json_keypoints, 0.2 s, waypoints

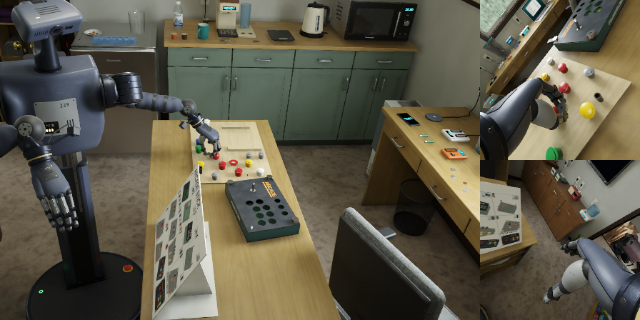R 499 -35 353, 0 0 -100, 97 26 0, 96, tips 15 -12 123, 21 106 124, 4 106 125, -13 107 122, -28 104 102. L -53 583 63, 0 0 -100, -63 -78 0, 16, tips 15 -31 124, 24 -62 125, 6 -61 125, -10 -42 56, -22 -41 51. Base. Camera 1470 -32 1130, -74 38 -55, 41 91 7
{"right": {"points": [498.5, -35.1, 472.5, 443.0, -50.0, 352.3, 555.0, -19.9, 352.8], "thumb": [14.9, -12.1, 123.1], "index": [21.1, 105.7, 124.2], "middle": [4.0, 106.3, 125.3], "ring": [-12.5, 106.7, 121.6], "little": [-28.1, 104.4, 102.2]}, "left": {"points": [-52.8, 582.5, 182.9, -64.4, 568.7, 62.9, -42.1, 596.4, 62.8], "thumb": [15.0, -31.2, 124.1], "index": [23.7, -62.4, 125.1], "middle": [5.7, -61.4, 124.6], "ring": [-9.9, -42.4, 56.1], "little": [-21.6, -41.4, 50.8]}, "base": [0.0, 0.0, 0.000]}

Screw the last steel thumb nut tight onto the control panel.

{"right": {"points": [499.1, -33.9, 472.2, 443.5, -48.9, 352.0, 555.5, -18.8, 352.4], "thumb": [14.9, -12.0, 123.1]}, "left": {"points": [-5.5, 605.8, 197.3, -13.0, 598.8, 77.3, 1.5, 613.0, 77.3], "thumb": [17.1, -47.2, 119.0], "index": [21.8, -53.0, 122.1], "middle": [6.3, -54.5, 121.7], "ring": [-10.4, -41.9, 56.7], "little": [-21.2, -41.4, 50.7]}, "base": [-0.2, 0.0, 0.000]}
